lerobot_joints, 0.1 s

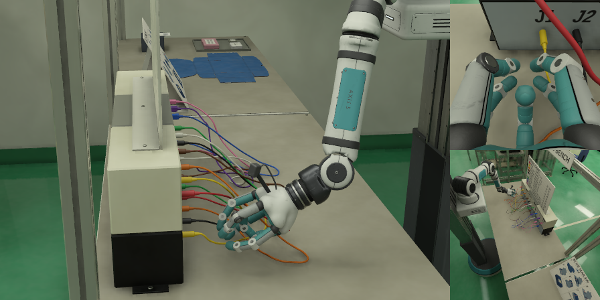R joints -55 90 68 -109 48 -61, 584 446 66, 85 -1 -53, -43 -59 -69, 28, tips 0 -25 147, 24 -7 146, 12 16 146, 13 -17 93, -19 -6 147. Torso joints 970. Base. Camera 755 1674 716, -12 -93 -35, -99 13 0
{"j1.pos": -55.1, "j2.pos": 89.7, "j3.pos": 68.1, "j4.pos": -109.5, "j5.pos": 48.0, "j6.pos": -60.7, "grip.pos": 18, "thumb_x.pos": 0.0, "thumb_y.pos": -24.6, "thumb_z.pos": 146.8, "index_x.pos": 23.6, "index_y.pos": -7.5, "index_z.pos": 146.3, "middle_x.pos": 12.2, "middle_y.pos": 16.4, "middle_z.pos": 146.3, "ring_x.pos": 12.8, "ring_y.pos": -17.1, "ring_z.pos": 93.4, "little_x.pos": -19.3, "little_y.pos": -6.3, "little_z.pos": 146.6, "t1.pos": 970.3, "forward.pos": 0.0, "left.pos": 0.0, "turn_left.pos": 0.0}

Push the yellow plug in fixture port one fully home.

{"j1.pos": -54.3, "j2.pos": 90.0, "j3.pos": 67.1, "j4.pos": -109.9, "j5.pos": 47.5, "j6.pos": -61.2, "grip.pos": 18, "thumb_x.pos": 0.0, "thumb_y.pos": -24.5, "thumb_z.pos": 146.7, "index_x.pos": 23.6, "index_y.pos": -7.6, "index_z.pos": 146.3, "middle_x.pos": 12.1, "middle_y.pos": 17.1, "middle_z.pos": 146.2, "ring_x.pos": 12.5, "ring_y.pos": -17.3, "ring_z.pos": 93.7, "little_x.pos": -19.8, "little_y.pos": -6.7, "little_z.pos": 146.5, "t1.pos": 970.3, "forward.pos": 0.0, "left.pos": 0.1, "turn_left.pos": 0.0}
